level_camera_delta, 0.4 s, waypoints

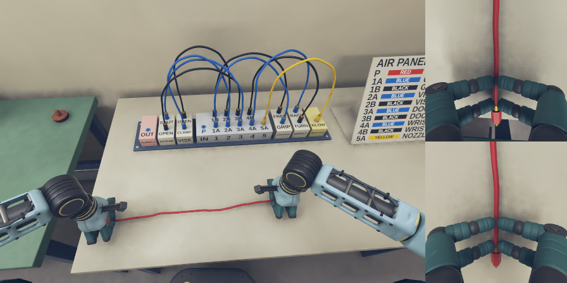R 202 643 226, 0 100 1, -7 -1 100, 0, tips 19 -8 109, 19 8 109, -19 9 108, -19 -10 108. L -307 643 162, 0 100 0, 16 0 -99, 0, tips 19 8 109, 19 -9 108, -19 -9 109, -19 9 109. Base. Head 0 54. Camera 644, 0 81 58, 100 0 0

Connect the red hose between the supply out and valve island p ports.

R499480500500500500501t500503498i500495497m500495497r500505497 L502481500t500497498i500505497m500505497r500495497 B500500500
